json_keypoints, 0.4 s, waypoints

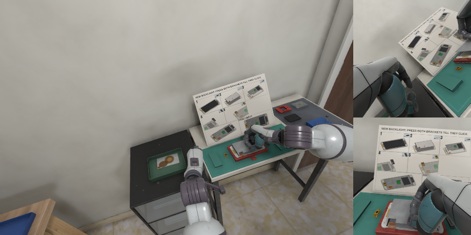R 692 -105 39, 35 35 -87, 83 -54 12, 0, tips 24 48 133, 28 64 135, 9 56 79. L 779 158 66, 51 -21 -83, -65 53 -54, 3, tips 24 -41 133, 27 -75 135, 9 -54 93. Camera 353 385 729, 72 -32 -61, -55 -81 -21
{"right": {"points": [650.3, -147.1, 143.7, 683.8, -99.7, 38.2, 700.5, -110.5, 40.6], "thumb": [24.2, 48.3, 132.7], "index": [27.8, 64.3, 135.4], "middle": [9.0, 55.8, 79.0]}, "left": {"points": [718.0, 183.1, 165.8, 771.8, 163.7, 59.6, 786.9, 151.4, 72.1], "thumb": [23.9, -41.0, 133.3], "index": [26.6, -75.2, 134.9], "middle": [8.9, -53.8, 92.9]}}

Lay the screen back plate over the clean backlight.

{"right": {"points": [655.9, -151.5, 126.1, 685.7, -102.2, 20.4, 702.6, -112.8, 22.1], "thumb": [25.2, 54.5, 129.7], "index": [28.8, 58.0, 132.0], "middle": [9.1, 55.0, 79.6]}, "left": {"points": [718.2, 183.6, 165.3, 772.0, 164.2, 59.2, 787.1, 151.9, 71.6], "thumb": [24.0, -40.6, 133.3], "index": [26.7, -76.0, 134.9], "middle": [8.8, -54.0, 92.3]}}
